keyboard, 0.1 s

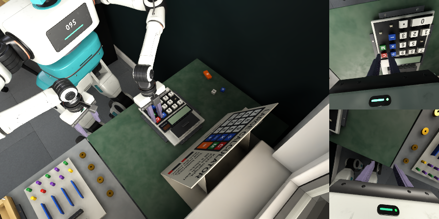R -339 817 423, 0 100 0, -52 0 -85, 70. L -63 856 485, 13 98 -15, 75 0 66, 26. Base. Camera 905, -3 85 52, 100 3 0

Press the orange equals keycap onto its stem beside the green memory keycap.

L> d4 r7 w4 q1
